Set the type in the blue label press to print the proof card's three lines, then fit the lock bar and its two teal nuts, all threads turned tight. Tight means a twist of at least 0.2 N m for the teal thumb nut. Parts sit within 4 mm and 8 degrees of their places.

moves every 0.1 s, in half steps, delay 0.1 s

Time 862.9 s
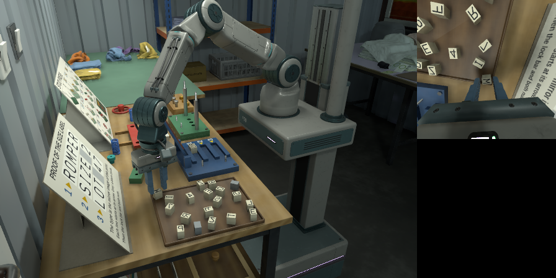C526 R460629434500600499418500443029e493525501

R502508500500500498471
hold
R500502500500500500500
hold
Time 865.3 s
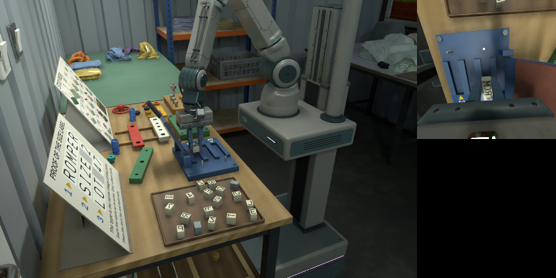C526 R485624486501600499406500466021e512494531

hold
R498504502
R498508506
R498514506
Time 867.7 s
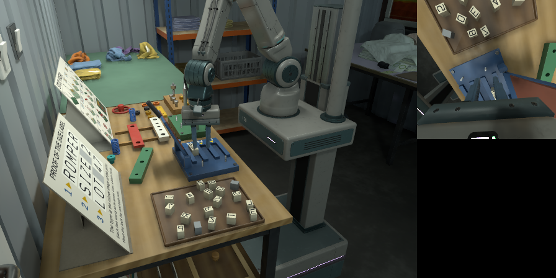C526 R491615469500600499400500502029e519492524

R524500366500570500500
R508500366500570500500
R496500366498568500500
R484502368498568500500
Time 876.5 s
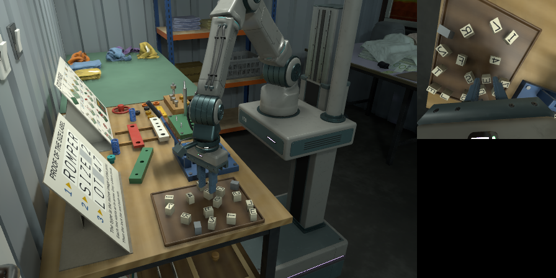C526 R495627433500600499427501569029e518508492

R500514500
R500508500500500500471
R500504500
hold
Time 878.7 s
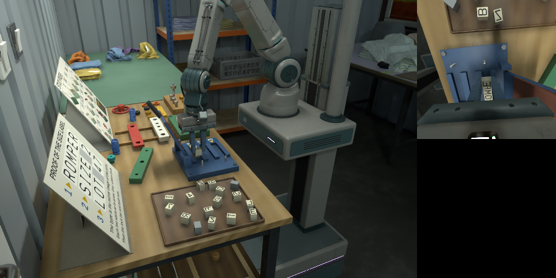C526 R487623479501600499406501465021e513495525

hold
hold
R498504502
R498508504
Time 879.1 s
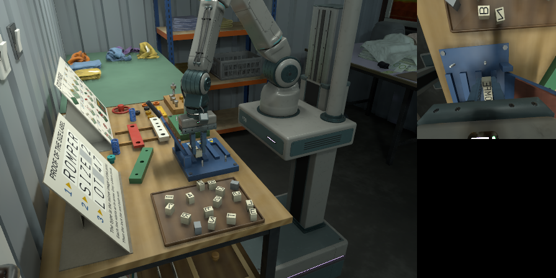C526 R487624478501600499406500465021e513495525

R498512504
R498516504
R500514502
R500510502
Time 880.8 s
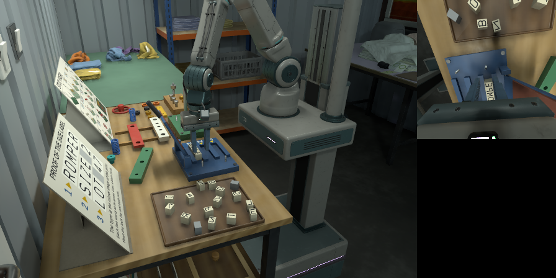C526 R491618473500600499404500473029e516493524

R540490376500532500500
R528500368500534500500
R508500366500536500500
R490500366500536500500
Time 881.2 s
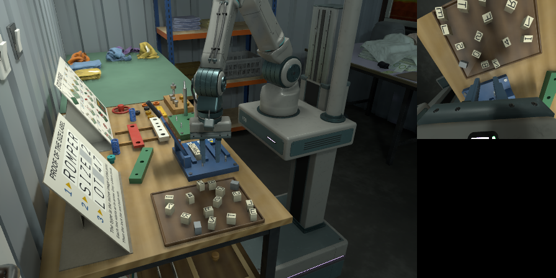C526 R498615447500600500400500497029e519496510

R470502368498534500500
R452504374498534500500
R440516386498534500500
R438540402498532502500
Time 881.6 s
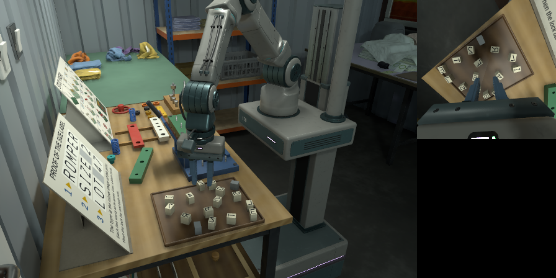C526 R490615420501600500402501522029e516509493

R448554432500524502500
R468548464500514500500
R484530486498506500500
R494512498
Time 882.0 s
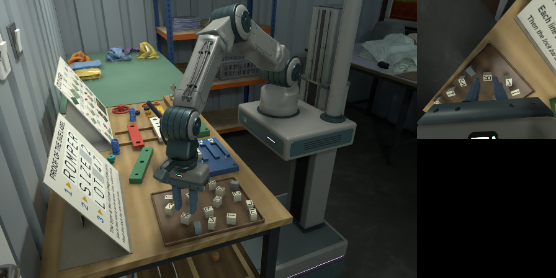C526 R481625407501600500407501537029e511527479

R498504500
hold
hold
R500508502
R500518504
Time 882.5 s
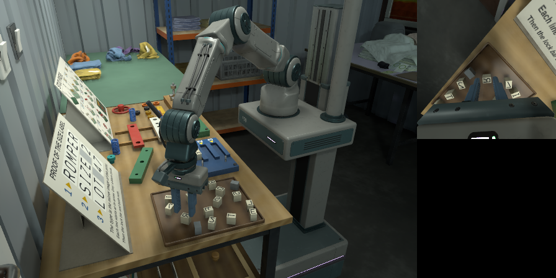C526 R481626407501600499407501537029e511527479

R500524504
R500520502
R500514500
R500508500500500500471
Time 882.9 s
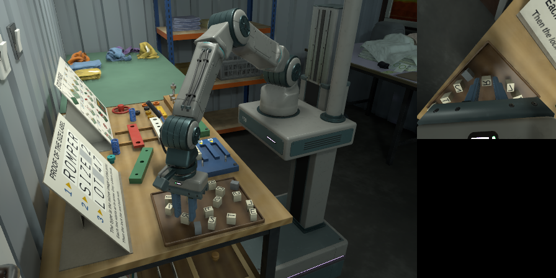C526 R481630407501600499407501537029e510529478

R500504500
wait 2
R500500500
R500490500
R500472502500498500500
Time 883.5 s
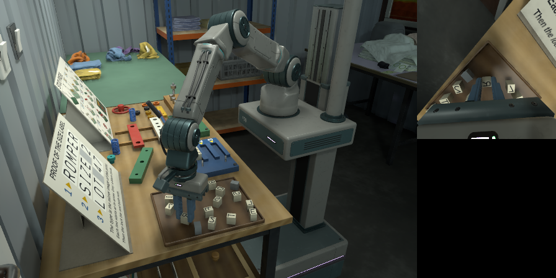C526 R481631407501600499407501537021e510529478

R502438516500492500500
R504410538500486500500
R506406574500478500500e506412576
R510422604500468500500e506406594
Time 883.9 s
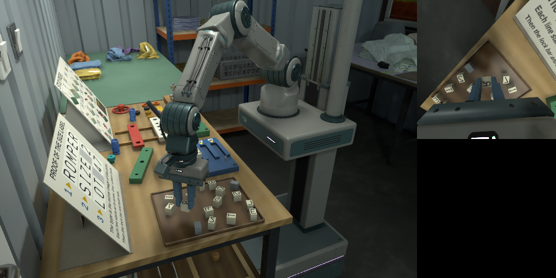C526 R482620411500600499405501532021e512521483

R512456624500462500500e508414600
R516482632502460500500
R514498634502462498500
R512500632502462498500
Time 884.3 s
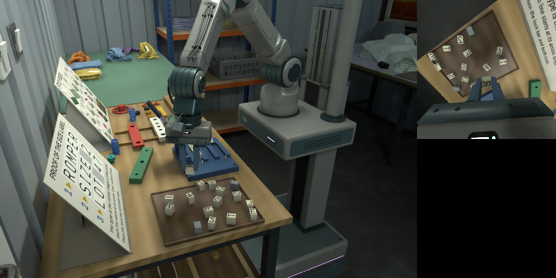C526 R484609435500600499400500507021e514503503

R512506632502462498500
R514518628502462500500
R512546612502466500500
R510570590500470500500
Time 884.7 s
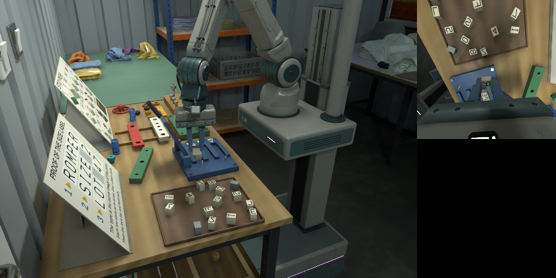C526 R487611462500600499402500480021e518493520

R504566554500480500500
R502544526500490500500
R502520508
hold
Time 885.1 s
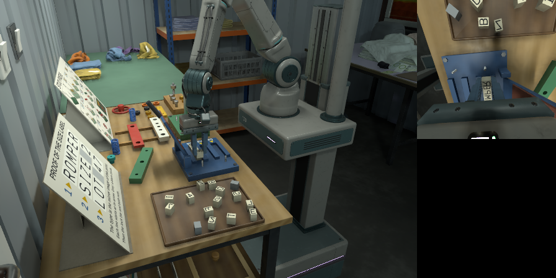C526 R489623475500600499406500465021e514495522

hold
hold
R498502502
R498506504
R498512504
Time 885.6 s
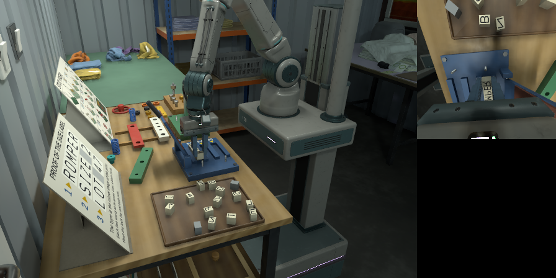C526 R489624475500600499406500465021e513495522

R500516504
R500516504
R500510502
hold
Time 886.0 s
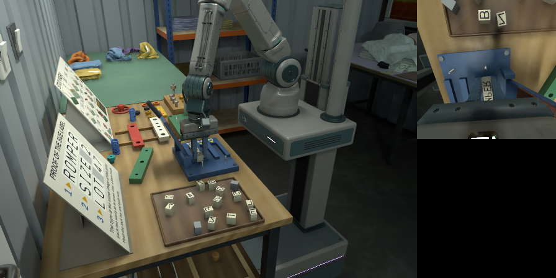C526 R488627476500600499406500465021e512496521

hold
hold
R500500502500500500510
R500500502500500500508
hold
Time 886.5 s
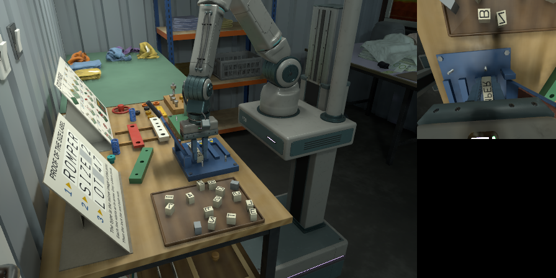C526 R488627476500600499406500465031e512497521

hold
R500494498
R500484496
R504460482
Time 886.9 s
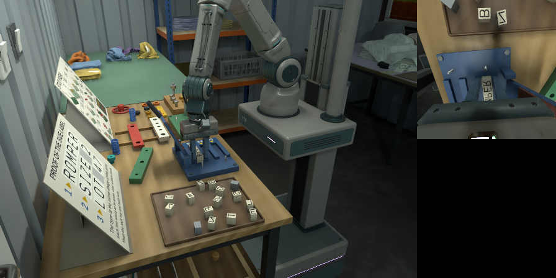C526 R488626476500600499406500465029e513496522

R510428462
R520412432
R528418406
R532444388500490500500
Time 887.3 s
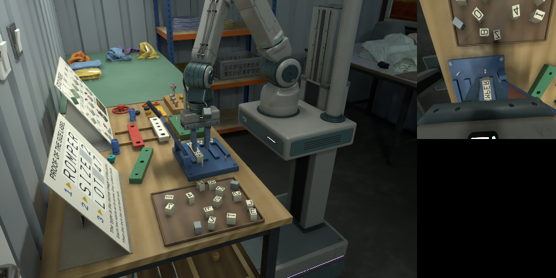C526 R490614469500600499406500465029e518492523

R534474384500474500500
R534506384500452500500
R534534384500432500500
R532562392500424500500
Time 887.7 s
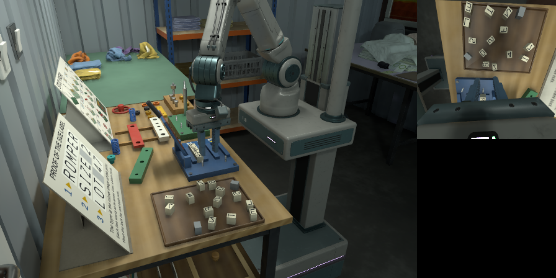C526 R497607445500600499414500449029e518496513

R526586408500426500500
R518582436498444500500
R510558466498468500500
R504528488498486502500
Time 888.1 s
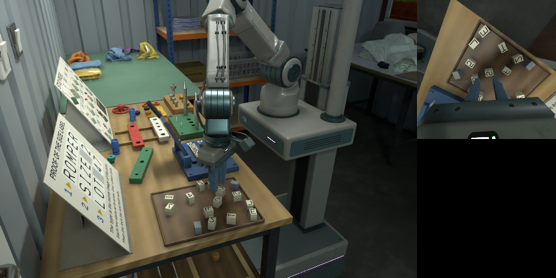C526 R503624425501600500451500413029e508513495

R500510498
hold
hold
hold
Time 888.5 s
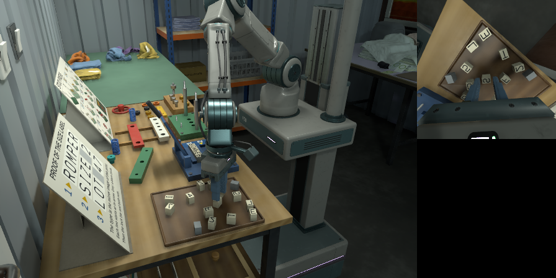C526 R503626424500600499454499411029e508514494

hold
R498508500
R498516502500502498500
R498522502
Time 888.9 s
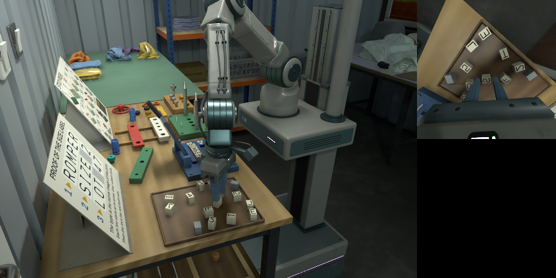C526 R503627424500600499454500411029e507515494

R500522502
R500516500
R500510500500500500471
hold
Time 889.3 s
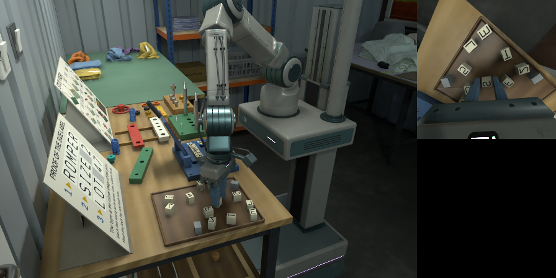C526 R502631424501600499453500412021e506517493

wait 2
R500500500
R500490500
R500476502
R498446514500504500500
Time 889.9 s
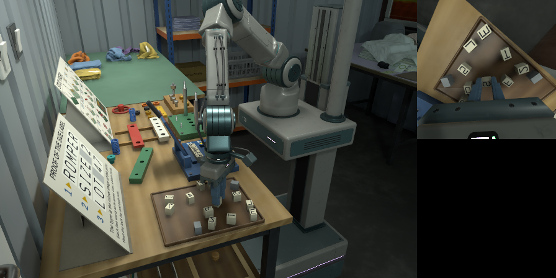C526 R503629424501600499453500411021e507516493

R494426532500510500500
R490426562500520500500
R486448590500526500500
R482472610500532500500
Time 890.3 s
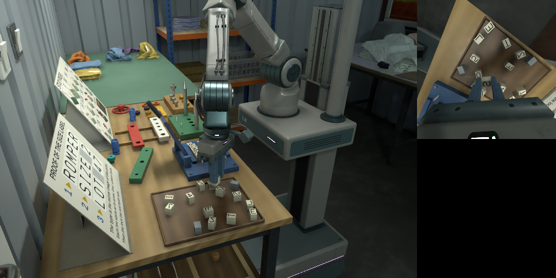C526 R501616433500600499445499417021e510507502

R480490618502534500500
R480498622502534498500
R480500622502534498500
R480500622500534500500
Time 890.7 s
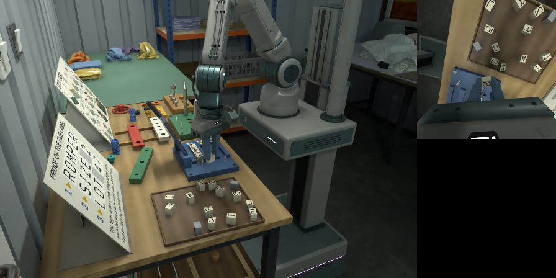C526 R497614458500600499427500432021e516496517

R480500620500532500500
R480502620502532500500
R480508618502532498500
R484526600500530498500
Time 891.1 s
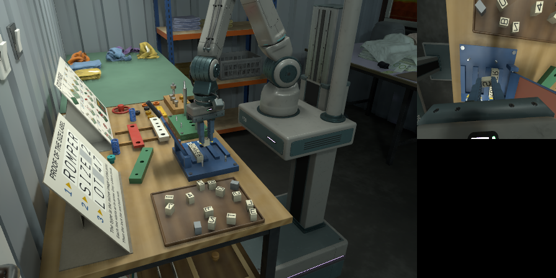C526 R493615486500600499411500454021e523488532

R488544576500524500500
R492544544502514500500
R498532520502506500500
R500516506
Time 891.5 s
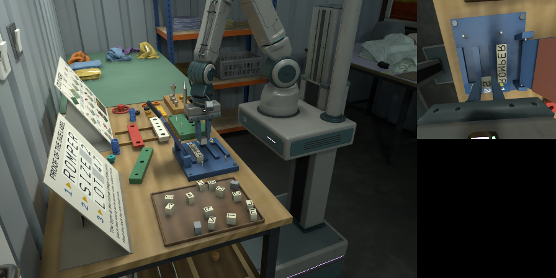C526 R491622497501600499406500465021e521489534

hold
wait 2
R498502502
R498506504
R498512504
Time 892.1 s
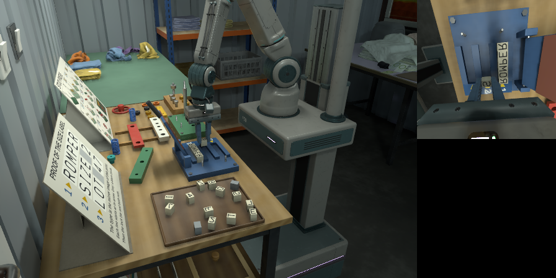C526 R491624497500600500406500465021e519490533

R498516504
R498516502
R500512502
hold
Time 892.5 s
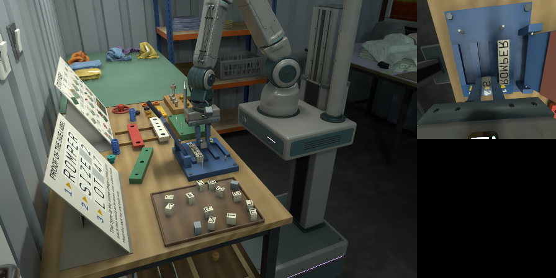C526 R491627498501600500406500465021e517491532

hold
hold
R498500500500500500510
R498500500500500500508
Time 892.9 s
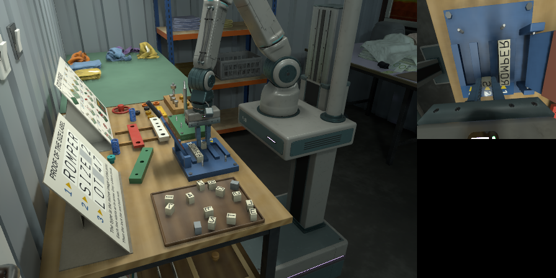C526 R491627498500600500406500465021e516492532

hold
hold
R502498500
R502488498
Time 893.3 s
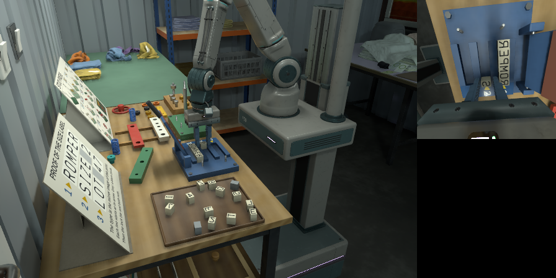C526 R491627498500600500406500465029e516492532

R504474492e516490516
R508452472
R514440446
R520452414
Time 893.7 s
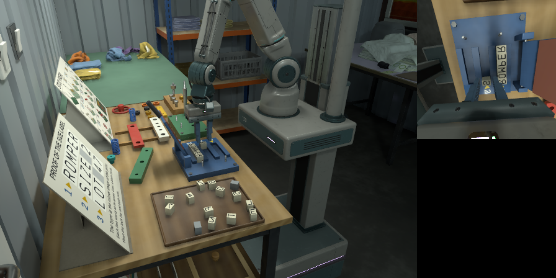C526 R492620494500600500406500465029e520490534

R520474390500502500500
R512492378
R500498376500502500500
R486502378498508500500
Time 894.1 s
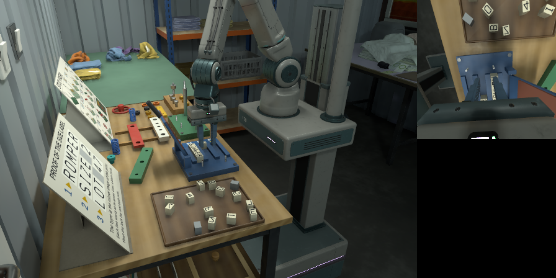C526 R495615468500600500406500466029e519492523

R472502380498516500500
R458500386498524500500
R446500392500528500500
R432504400500528502500
